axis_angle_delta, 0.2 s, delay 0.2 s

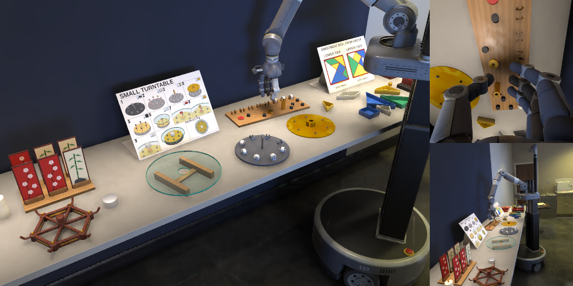R 584 7 105, 0 0 -100, 64 -77 0, 30, tips 0 -28 176, 30 25 178, 0 26 178, -30 26 178. Base. Camera 79 1804 972, 35 -77 -53, -92 -40 -4

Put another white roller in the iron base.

position: -0.4 -8.7 -2.3; rotation: 0.00 0.05 1.00 8.7; gripper: 3.1; thumb: 0.0 -0.1 0.0; index: 0.0 0.0 -0.1; middle: 0.0 0.0 0.0; ring: 0.0 -0.1 -0.1
base: 0.0 0.0 0.0
